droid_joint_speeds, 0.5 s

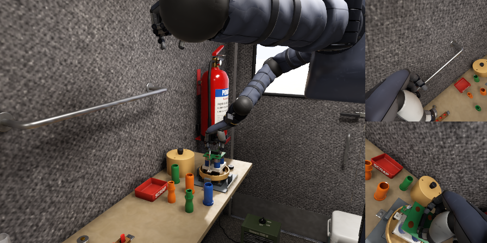R joints 65 25 -110 105 19 -69 98, 464 -33 895, 0 0 -100, 99 12 0, 17, tips 15 25 125, 15 70 126, 7 43 74, -10 40 66, -22 39 60. L joints 90 72 -53 130 82 -98 54, 426 281 1314, 0 0 -100, -100 0 0, 29, tips 15 -17 125, 15 -77 126, 6 -44 74, -10 -40 66, -21 -39 60. Torso joints 847. Base. Camera -20 852 1305, 57 -78 -27, -81 -58 -2

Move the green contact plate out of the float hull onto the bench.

[0.00, 0.00, 0.00, 0.00, 0.00, 0.00, 0.00, 1.00, 0.002, 0.033, -0.008, 0.002, -0.025, -0.008, 0.000, 0.000, -0.009, 0.000, 0.000, -0.006, 0.002, 0.000, -0.006, 0.00, 0.00, 0.00, 0.00, 0.00, 0.00, 0.00, 0.70, 0.000, 0.000, 0.000, 0.000, 0.000, 0.000, 0.000, 0.000, 0.000, 0.000, 0.000, 0.000, 0.000, 0.000, 0.000, 0.000, 0.000, 0.000, 0.000]
